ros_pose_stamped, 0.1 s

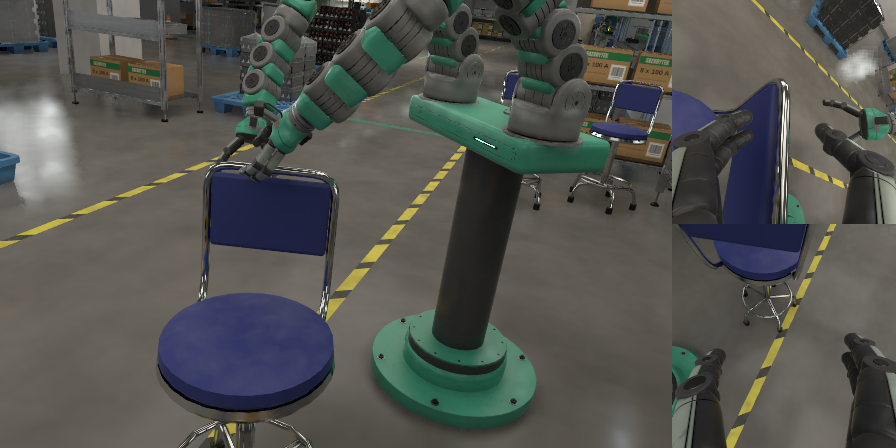R 695 -69 685, 25 53 -81, 96 -27 12, 126, tips 0 -75 146, 12 74 147, -12 74 147. L 732 190 809, 43 -62 -66, -34 -79 52, 69, tips 0 43 146, 12 -42 147, -12 -42 146. Camera 956 1223 1122, -34 -85 -39, -94 33 9
right_pose: {position: {x: 0.6947, y: -0.0685, z: 0.6854}, orientation: {x: -0.748, y: -0.587, z: -0.276, w: 0.139}}
right_gripper: {position: 0.1261}
right_thumb: {thumb_x: 0.0000, thumb_y: -0.0749, thumb_z: 0.1456}
right_index: {index_x: 0.0115, index_y: 0.0736, index_z: 0.1467}
right_middle: {middle_x: -0.0115, middle_y: 0.0736, middle_z: 0.1467}
left_pose: {position: {x: 0.7321, y: 0.1901, z: 0.8092}, orientation: {x: 0.906, y: -0.093, z: 0.268, w: 0.313}}
left_gripper: {position: 0.0686}
left_thumb: {thumb_x: 0.0000, thumb_y: 0.0434, thumb_z: 0.1457}
left_index: {index_x: 0.0115, index_y: -0.0422, index_z: 0.1468}
left_middle: {middle_x: -0.0115, middle_y: -0.0424, middle_z: 0.1464}

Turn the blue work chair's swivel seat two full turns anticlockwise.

right_pose: {position: {x: 0.6947, y: -0.0684, z: 0.6854}, orientation: {x: -0.748, y: -0.587, z: -0.276, w: 0.140}}
left_pose: {position: {x: 0.7331, y: 0.1925, z: 0.8069}, orientation: {x: 0.901, y: -0.073, z: 0.214, w: 0.369}}
left_thumb: {thumb_x: 0.0000, thumb_y: 0.0435, thumb_z: 0.1457}
left_index: {index_x: 0.0115, index_y: -0.0424, index_z: 0.1468}
left_middle: {middle_x: -0.0115, middle_y: -0.0428, middle_z: 0.1465}
